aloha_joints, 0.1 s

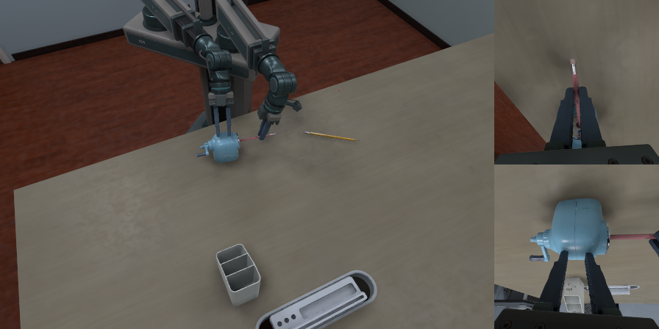R joints -58 44 44 -19 -60 35, 426 313 108, 50 28 -82, -48 88 1, 26. L joints 48 4 4 12 -95 -99, 349 424 71, 10 -20 -97, 78 62 -5, 8. Torso joints 641. Camera 1069 696 958, -53 -24 -81, -42 91 0
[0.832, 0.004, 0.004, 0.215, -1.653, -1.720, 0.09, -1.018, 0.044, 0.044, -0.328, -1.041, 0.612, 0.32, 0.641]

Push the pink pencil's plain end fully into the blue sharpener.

[0.830, 0.004, 0.005, 0.215, -1.653, -1.717, 0.00, -1.017, 0.045, 0.045, -0.324, -1.048, 0.606, 0.33, 0.641]
